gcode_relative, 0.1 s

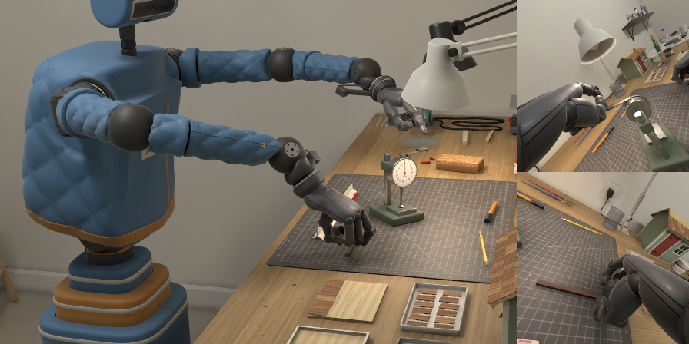R 721 -333 24, 7 12 -99, 96 -29 3, 9, tips 18 28 108, 26 64 109, 6 44 75, -13 40 67. L 796 -25 167, 32 -36 -88, -69 54 -47, 0, tips 35 -77 95, 30 -110 120, 6 -40 65, -13 -38 59. Camera 1065 -1885 668, -31 91 -29, 95 31 -5

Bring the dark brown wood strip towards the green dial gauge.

T1 G91 G1 X-0.4 Y-0.3 Z-6.7 A0.0 B0.0 C0.0 S9.6
